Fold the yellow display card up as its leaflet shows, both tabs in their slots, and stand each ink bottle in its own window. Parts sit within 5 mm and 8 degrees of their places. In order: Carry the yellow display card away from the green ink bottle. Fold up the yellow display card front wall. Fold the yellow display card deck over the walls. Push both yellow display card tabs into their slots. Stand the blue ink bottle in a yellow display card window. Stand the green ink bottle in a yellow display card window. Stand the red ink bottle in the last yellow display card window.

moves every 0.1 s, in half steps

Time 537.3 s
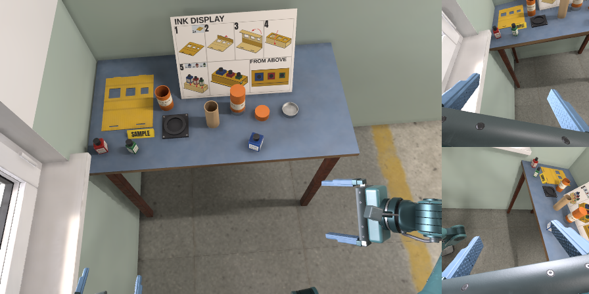C565 R552695304429565526494457590110e642714295 L428709270484562577592537489110e411729181

hold
B503500498
B511500491
B523500482
B535499473
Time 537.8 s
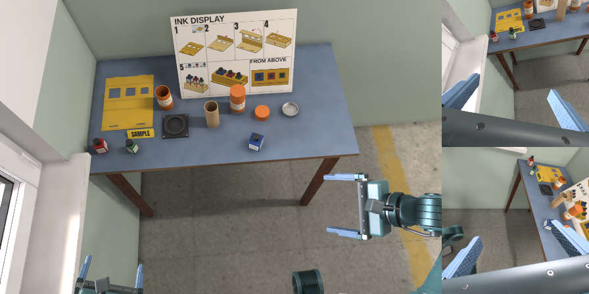C565 R554694310430565529497457590110e643714297 L428709280487562578592537485110e410729189

B545498465
B553497458
B560497453
B564497450
B567497447
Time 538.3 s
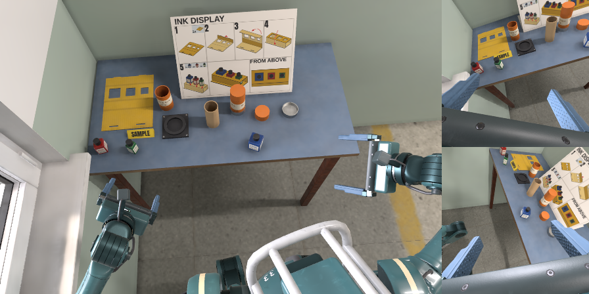C565 R565695336435565540512457589110e650714308 L437709328500562579588537470110e403729238

B568496446
B566496447
B563497451
B557498455
B549498461
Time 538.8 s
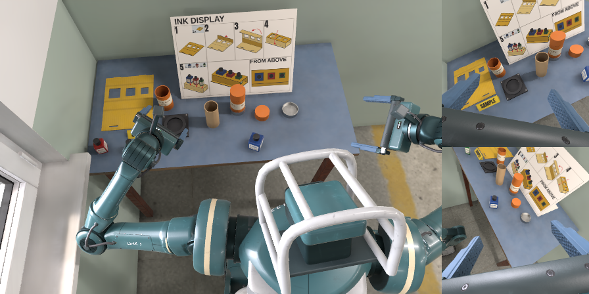C565 R583695363444565551528457586110e662714320 L455709378514562577581537455110e406729297

B540498468
B531499476
B519500485
B508500493
hold
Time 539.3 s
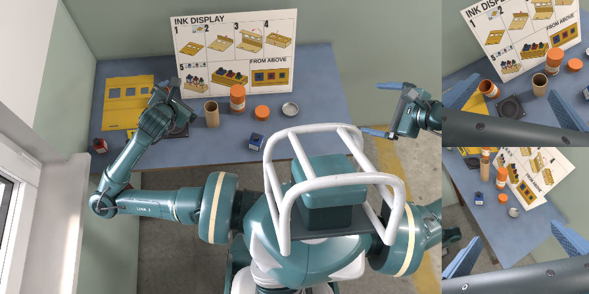C565 R590695371447565555534457584110e667714324 L464709394519562576578537450110e410729321

hold
hold
hold
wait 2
L499500503499500498500
L495500509498500496500
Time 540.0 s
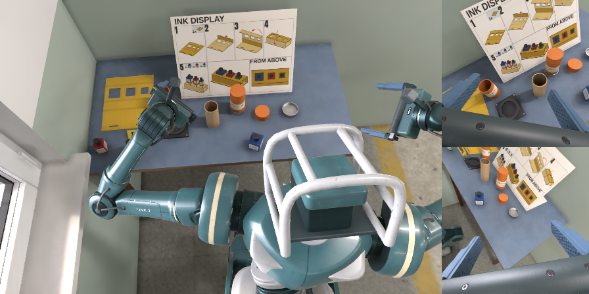C565 R590695371447565555534457584110e667714324 L463709394520562576578537450110e410729321

L491500515498498494500e503500507
L489500520497496493500e503504512
L484500524494496492500e502506514
L480502530494496490500e504502516
L478504535494496490500e504504516
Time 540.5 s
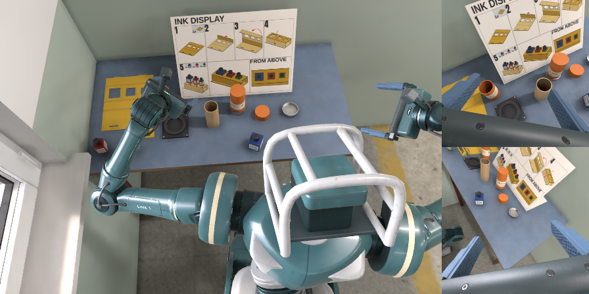C565 R590695371447565555534457584110e667714324 L459709401522564574582528451110e411730323

L476508541493496488500e505504517
L474512546492494486500e507504523
L469514550489492485500e506502524
L468518553488492486500e506500526
L465522556488492488500e507500527
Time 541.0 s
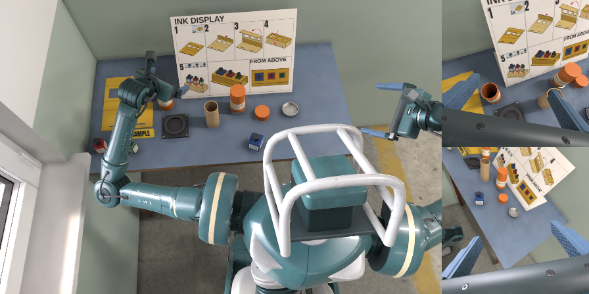C565 R590695371447565555534457584110e667714324 L451713414526568569588513454110e412731329

L464526559488490488500e508498529
L463532557486488488500e508496529
L460536556485488491500e508492529
L459540556484488494500e511496530
L456542555484486494500e511494530
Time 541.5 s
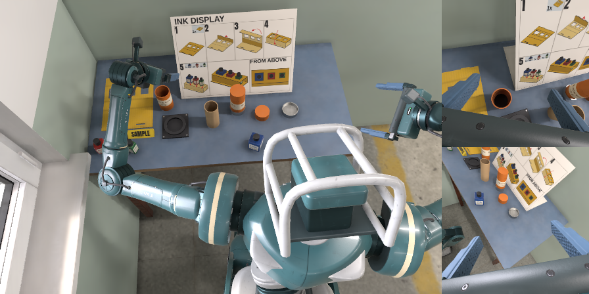C565 R590695371447565555534457584110e667714324 L440722429525575562593499463110e414729337

L454542550485486495500e507486527
L449544545484486498500e508488525
L447544540485484500500e507486523
L446544536485484500500e507482521
L443542528486484502500e506482519
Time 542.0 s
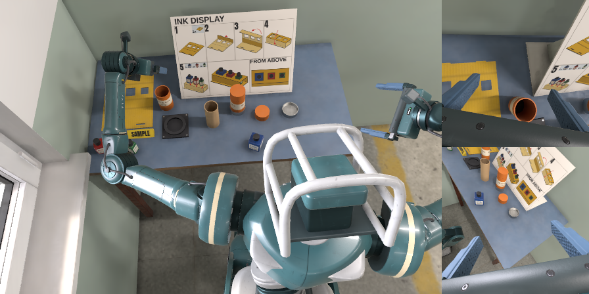C565 R590695371447565555534457584110e667714324 L425734439519583553597493478110e417725344

L442536522486484504500e505478517
L440534517487482505500e504478516
L437528511487482505500e505480513
L439526504490484506500e503482512
L444520500490484506500e503482507
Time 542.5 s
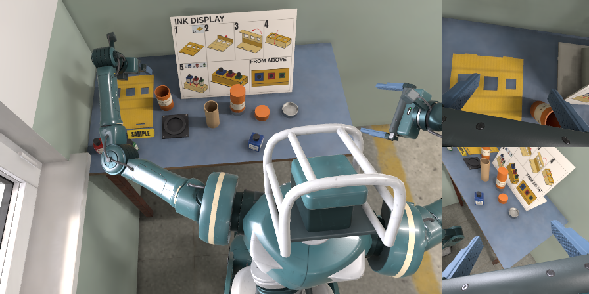C565 R590695371447565555534457584110e667714324 L409742442507589545600495493110e418720348

L445516497492486506500e503484507
L450514495493488505500e501486508
L456512494493488505500e502488504
L463506494493490505500e503486501
L469504493495492504500
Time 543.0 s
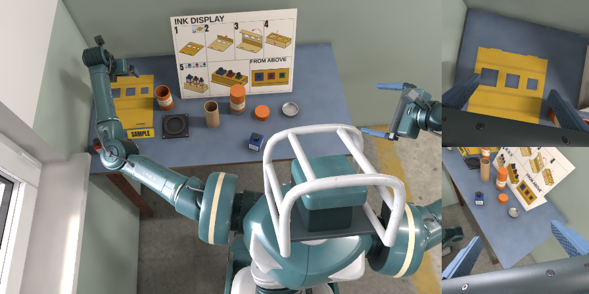C565 R590695371447565555534457584110e667714324 L397745440499592540600499504110e419716350

L478504494497494503500
L486504497
hold
hold
L496518502500498500481
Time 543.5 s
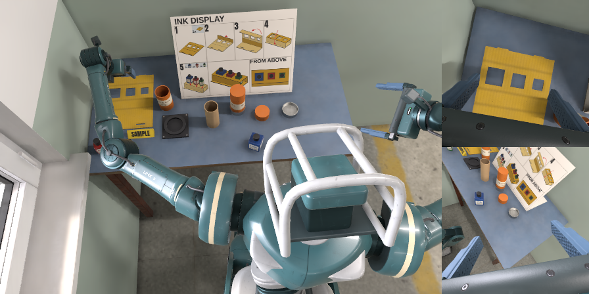C565 R590695371447565555534457584110e667714324 L394746440497592539600500506110e419716350

L492538501500498500461
L490552502500498500500
L490552502500498500460
L493550503500498500461
L493550503500498500466
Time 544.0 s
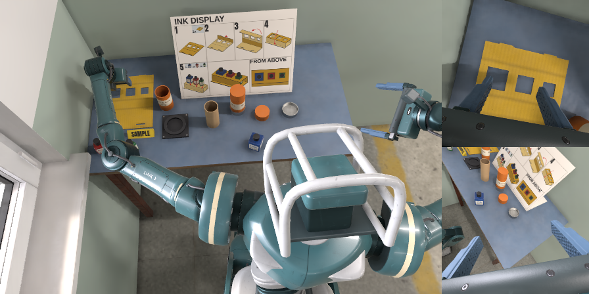C565 R590695371447565555534457584110e667714324 L392758441497592539600500508067e419719350

L494550502
L496550500
L497542499
L498532501
L500524500
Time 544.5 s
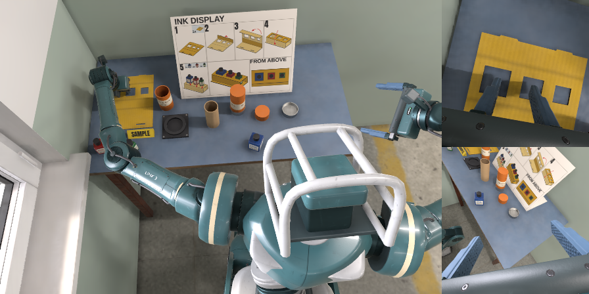C565 R590695371447565555534457584110e667714324 L391769441497592539600500509046e419722350

L500520500
L500512500
L500506500
hold
hold
L500506500499500498464
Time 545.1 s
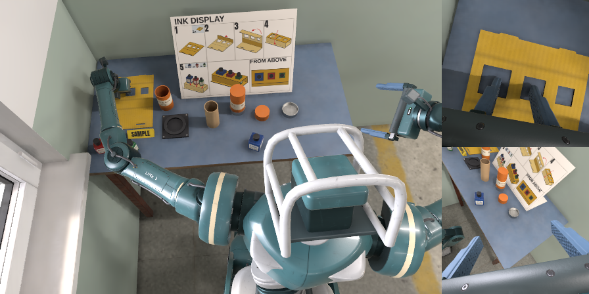C565 R590695371447565555534457584110e667714324 L391771441496592539600500509046e419723349

hold
hold
hold
hold
hold
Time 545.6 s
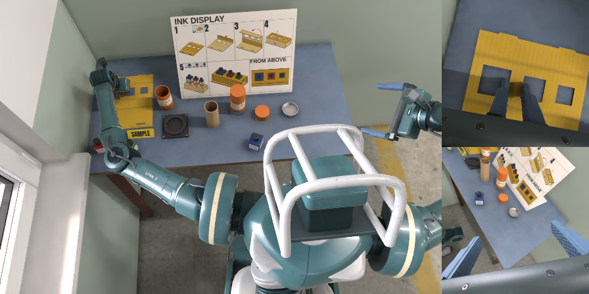C565 R590695371447565555534457584110e667714324 L391771441496592539600500509020e419723349

L503496501
L503482501
L501466502500500500500
L500458500
L500458500
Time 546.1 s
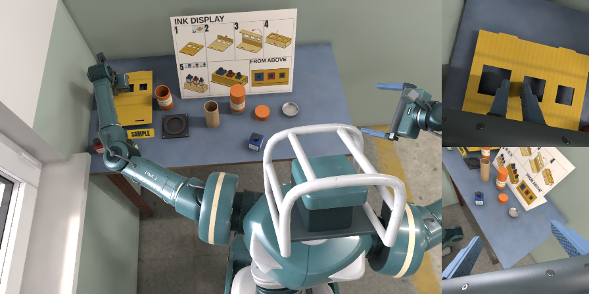C565 R590695371447565555534457584110e667714324 L391764441497592539600500509020e419721350

L500462500
L500472500
L500486500
L500496500
hold
hold
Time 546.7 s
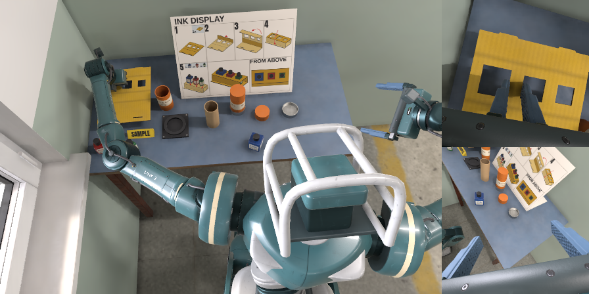C565 R590695371447565555534457584110e667714324 L391759441497592539600500509020e419719350

hold
hold
L499500498
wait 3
L500474496
L500444489
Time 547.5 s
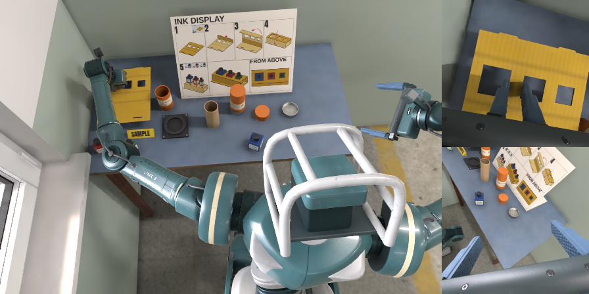C565 R590695371447565555534457584110e667714324 L391758440497592539600500509020e419719350

L502416480
L509406470
L524416453500502500500
L544434438500504500500
L561454429500504500500
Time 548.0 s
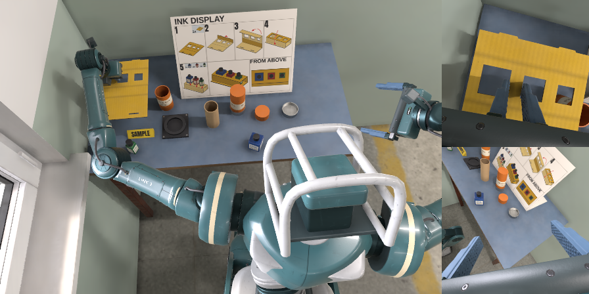C565 R590695371447565555534457584110e667714324 L396737430497592540600500508020e414713341

L574472428500504500500
L587484438497506499500
L597490451497506499500
L606494469499508498500
L608496483499508498500
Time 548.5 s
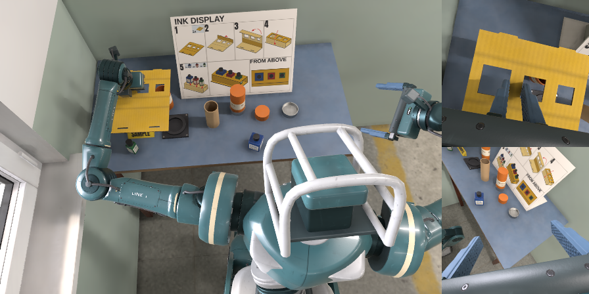C565 R590695371447565555534457584110e667714324 L419732416498592540600501503020e409708326

L611498495499508498500
L612500503499506498500
L613500505499506498500
L610500504500508500500e518518559
L610500504500508500500e523512564
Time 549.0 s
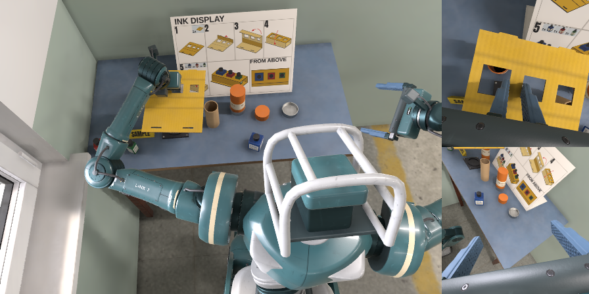C565 R590695371447565555534457584110e667714324 L449732416501592539600500497020e412712337

L610500504500506500500
L610500504500506500500
L609500502499508498500
L610498504499508498500
L610500504500508500500
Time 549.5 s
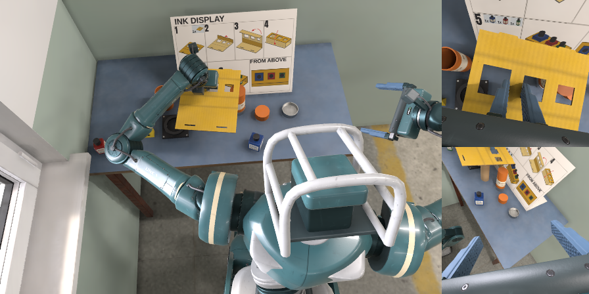C565 R590695371447565555534457584110e667714324 L478731417504592539600500491020e423716356

L610500504500506500500
L609500502500506500500e561484563
L610498504502508499500e561468557
L610500504502508499500e566468553
L608504505499506498500e574484553
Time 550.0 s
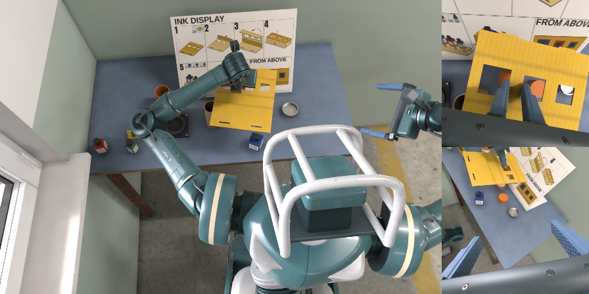C565 R590695371447565555534457584110e667715324 L507732418506592539599501484020e440712373

Re501496497 L610504504499506498500e578478547
L610508504500506500500e582472541
L608508505500506500500
L607512507501506497500
L607516507501506497500
